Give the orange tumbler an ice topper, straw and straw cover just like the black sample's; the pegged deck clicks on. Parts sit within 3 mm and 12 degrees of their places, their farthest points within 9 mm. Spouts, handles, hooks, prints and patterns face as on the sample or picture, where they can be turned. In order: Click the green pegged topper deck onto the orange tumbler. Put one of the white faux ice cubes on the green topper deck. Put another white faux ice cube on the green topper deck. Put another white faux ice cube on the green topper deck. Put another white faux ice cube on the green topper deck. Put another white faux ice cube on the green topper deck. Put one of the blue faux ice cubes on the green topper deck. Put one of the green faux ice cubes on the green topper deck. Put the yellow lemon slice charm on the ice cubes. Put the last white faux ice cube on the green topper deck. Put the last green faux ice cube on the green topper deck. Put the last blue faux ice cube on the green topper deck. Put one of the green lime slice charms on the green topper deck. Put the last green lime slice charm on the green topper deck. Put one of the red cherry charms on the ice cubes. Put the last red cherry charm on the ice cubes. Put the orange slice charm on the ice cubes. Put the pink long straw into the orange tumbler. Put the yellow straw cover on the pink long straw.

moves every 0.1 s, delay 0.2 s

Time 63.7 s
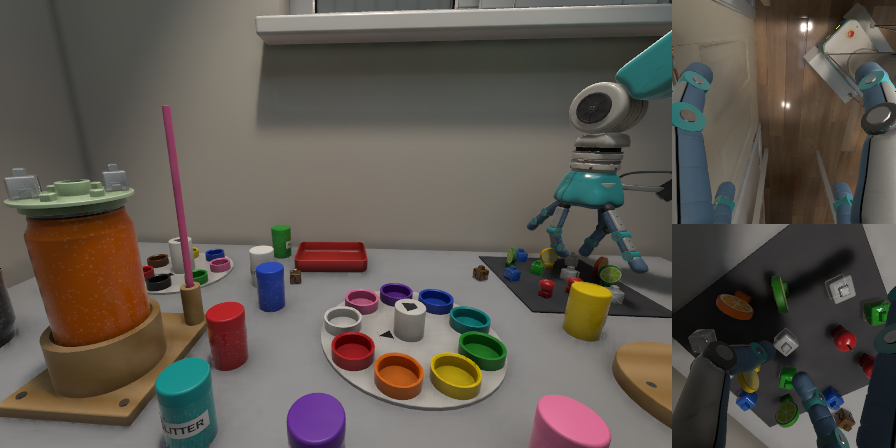C517 R597550363499600500401499488024t500482623i595500610m500518623r404500609e616453308 L398479237500600499574500567126t500573623i573500623m500427623r427500623e379455175 E458516

R500502499
R500506499
R500511499
R500514500501499500500
R500513500
R500511500
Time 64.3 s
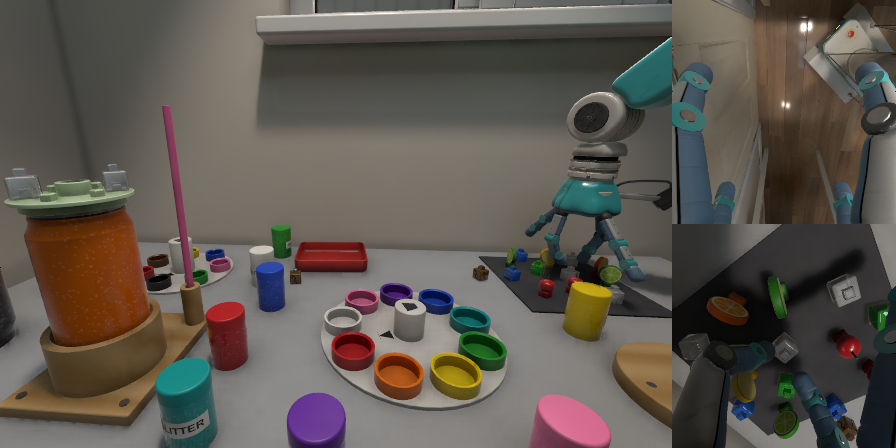C517 R597554363499600500401499487024t500482623i595500610m500518623r404500609e616454309 L398479237500600499574500567126t500573623i573500623m500427623r427500623e379455175 E458516

hold
R501501500
hold
Rt500505500m500495500
hold
Rt500505500m500495500
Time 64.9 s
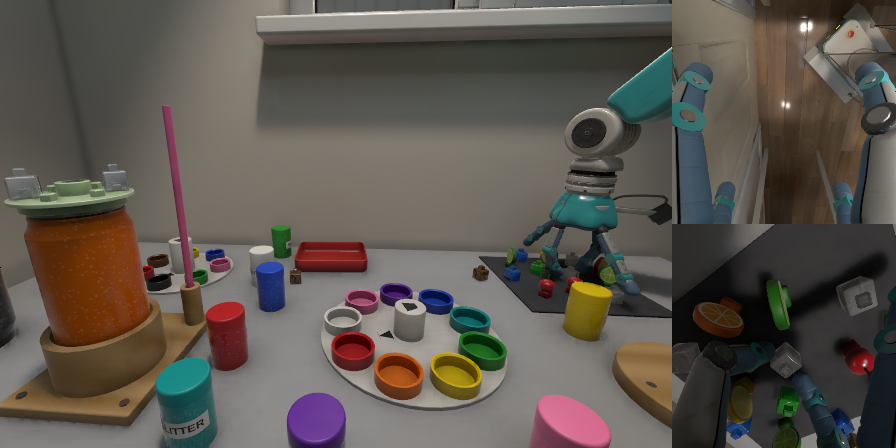C517 R597558363499600500401499487024t500482623i595500610m500518623r404500609e615457311 L398479237500600499574500567126t500573623i573500623m500427623r427500623e379456175 E458516

Rt500503499i501500499m500495498
Rt500511494i499500500m500484491r502500502
Rt500518489i497500503m500474483r504500503
Rt500519488i495500504m500474482r505500504
R500500499t500519487i495500504m500473481r505500504
